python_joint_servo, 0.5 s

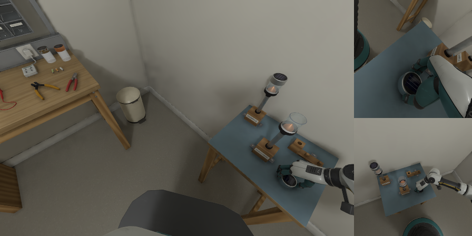R joints -7 59 100 90 -65 -63, 363 -400 760, 0 0 -100, 45 89 0, 50, tips 15 15 124, 25 79 125, 6 80 125, -10 40 59, -21 40 54. Torso joints 318. Base. Camera 93 12 1411, 60 15 -79, 23 -97 -2
arm.servo_j([-0.128, 1.026, 1.749, 1.568, -1.135, -1.099])
arm.gripper.move(0.050)
arm.move_thumb(0.015, 0.015, 0.124)
arm.move_index(0.025, 0.079, 0.125)
arm.move_middle(0.006, 0.080, 0.125)
arm.move_ring(-0.010, 0.040, 0.059)
arm.move_little(-0.021, 0.040, 0.054)
torso.move(0.318)
base.move(0.000, 0.000, 0.000)

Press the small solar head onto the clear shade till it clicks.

arm.servo_j([-0.134, 1.195, 1.814, 1.676, -1.054, -0.961])
arm.gripper.move(0.035)
arm.move_thumb(0.020, 0.061, 0.107)
arm.move_index(0.022, 0.054, 0.120)
arm.move_middle(0.005, 0.055, 0.117)
arm.move_ring(-0.011, 0.042, 0.057)
arm.move_little(-0.021, 0.041, 0.051)
base.move(0.000, 0.000, 0.001)
